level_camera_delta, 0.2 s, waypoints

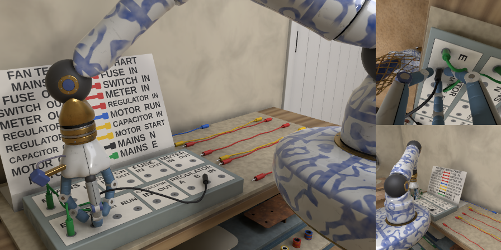R -172 387 588, 10 99 -4, -41 8 91, 25, tips 0 -20 147, 19 11 146, -17 10 146. Base. Camera 461, 0 34 94, 100 0 0

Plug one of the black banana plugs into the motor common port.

R500485498503500506501t500500500i500501500m500500500 B500500500
